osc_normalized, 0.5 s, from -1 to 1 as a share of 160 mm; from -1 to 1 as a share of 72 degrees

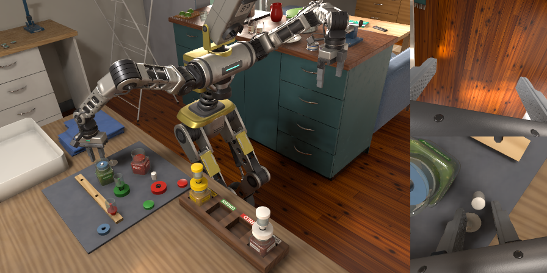R -84 -586 70, 0 0 -100, -78 -62 0, 35. L 475 141 332, 0 0 -100, 0 100 0, 110. Base. Camera 1089 -933 894, -66 51 -56, 65 76 -8

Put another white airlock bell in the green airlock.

[0.001, -0.001, -0.117, 0.000, 0.000, 0.000, 0.37, 0.000, 0.000, 0.000, 0.000, 0.000, 0.000, -1.00, 0.000, 0.000, 0.000]
